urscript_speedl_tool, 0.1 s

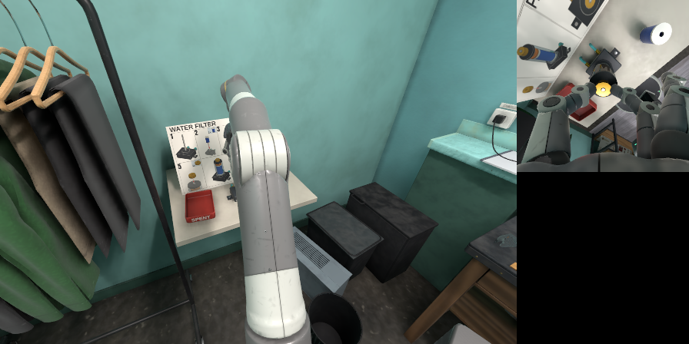R -73 440 725, 0 100 0, 88 0 -47, 23, tips 0 -24 175, 30 105 172, 0 23 178, -30 105 172. Base. Head -41 33. Camera 601, 0 55 83, 100 0 0

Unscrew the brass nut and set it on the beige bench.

speedl(in_tool([0.000, 0.000, 0.000, 0.01, -0.05, -1.96]), a=5)
rq_move(241)
set_thumb([0.000, 0.000, 0.000])
set_index([0.000, 0.000, 0.000])
set_middle([0.000, 0.000, 0.000])
set_ring([0.000, 0.000, 0.000])
set_base([0.000, 0.000, 0.00])
set_head([0.00, 0.00])
